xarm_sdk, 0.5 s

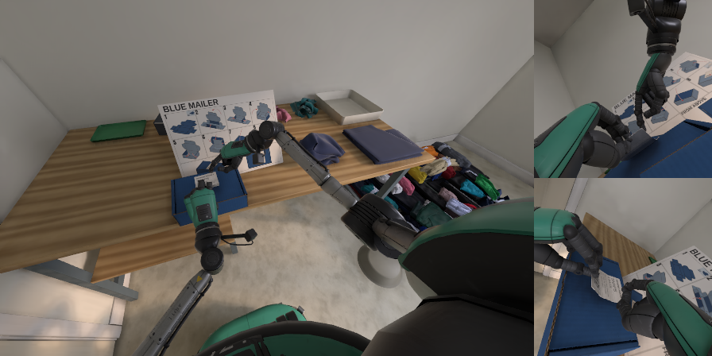R 566 -70 880, 8 16 -98, 46 87 18, 0, tips 33 78 94, 29 109 121, 5 40 64, -10 38 59, -22 38 55. L 505 13 889, 88 0 -47, -47 1 -88, 0, tips 15 -44 123, 23 -53 125, 6 -52 124, -10 -43 56, -22 -42 51. Base. Head -20 42. Camera 118 -29 1328, 63 -25 -74, -34 -94 3
right.set_servo_cartesian([566.4, -70.4, 879.6, 169.7, -0.3, 152.4])
right.set_gripper_position(0)
right.move_thumb(32.9, 77.9, 94.2)
right.move_index(29.2, 109.3, 121.2)
right.move_middle(5.2, 39.8, 64.1)
right.move_ring(-9.5, 37.6, 58.6)
right.move_little(-21.9, 37.5, 54.6)
left.set_servo_cartesian([505.1, 13.1, 889.3, -117.8, 0.4, -90.3])
left.set_gripper_position(0)
left.move_thumb(15.1, -44.0, 122.7)
left.move_index(23.1, -53.2, 124.6)
left.move_middle(5.6, -52.3, 124.3)
left.move_ring(-9.8, -43.0, 56.0)
left.move_little(-21.9, -42.0, 50.8)
base.move(0.0, 0.0, 0.0)
head.move(-20.2, 42.5)

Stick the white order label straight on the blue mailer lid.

right.set_servo_cartesian([562.6, -52.6, 849.0, 169.6, -0.1, 152.4])
right.move_index(29.2, 109.4, 121.1)
right.move_ring(-9.5, 37.6, 58.5)
right.move_little(-21.7, 37.5, 55.0)
left.set_servo_cartesian([501.4, 12.9, 884.1, -117.8, 0.4, -90.2])
left.move_thumb(20.3, -77.4, 103.0)
left.move_index(18.2, -30.7, 112.1)
left.move_middle(4.4, -29.9, 108.5)
left.move_ring(-10.1, -42.4, 55.9)
left.move_little(-21.4, -41.5, 51.1)
base.move(-0.1, 0.0, 0.0)
